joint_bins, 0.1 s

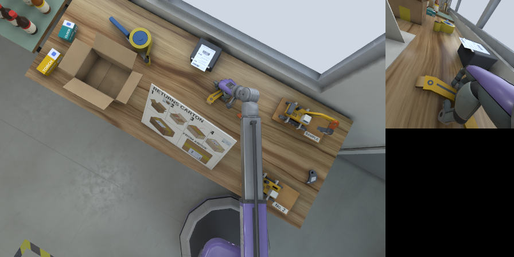R joints -23 86 316 33 -65 -36, 788 433 -2, -23 12 -97, 56 83 -3, 19, tips 16 21 105, 17 74 105, 6 36 87, -8 31 79, -18 32 70. Torso joints 525. Base. Camera 434 436 1416, 10 4 -99, 39 -92 1

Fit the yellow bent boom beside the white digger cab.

128 128 128 128 128 128 38 129 130 128 129 126 128 128 128 128 128 128 128 128 128 128 128 128 128 128
